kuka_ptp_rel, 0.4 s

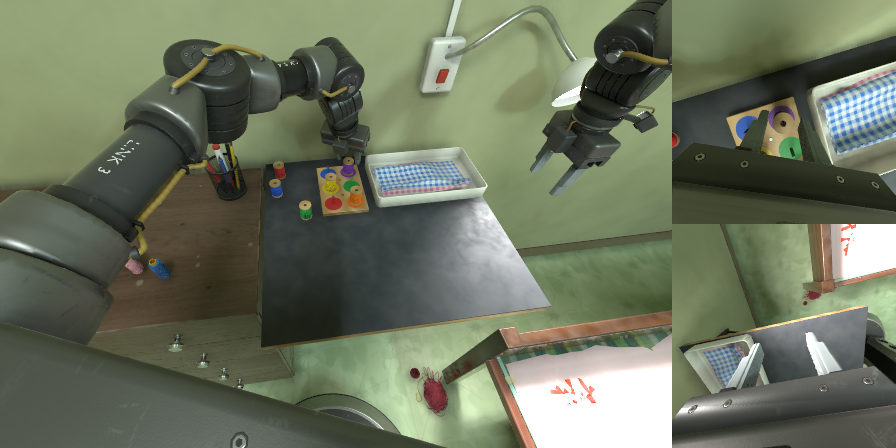R joints 112 20 -130 62 -71 33 -161, 654 -307 161, 0 0 -100, -93 -36 0, 60. L joints 93 5 -109 48 -62 3 128, 743 127 66, 34 -5 -94, -15 -99 0, 42. Torso joints 674. Base. Camera 125 17 564, 60 14 -78, 23 -97 0

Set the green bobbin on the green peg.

R: PTP_REL {A1 0.02, A2 -0.19, A3 -0.20, A4 -0.48, A5 -0.09, A6 0.36, A7 -0.32}
L: PTP_REL {A1 2.96, A2 14.08, A3 3.55, A4 30.57, A5 -2.72, A6 -8.88, A7 9.25}
SET_torso({t1 -1.7})
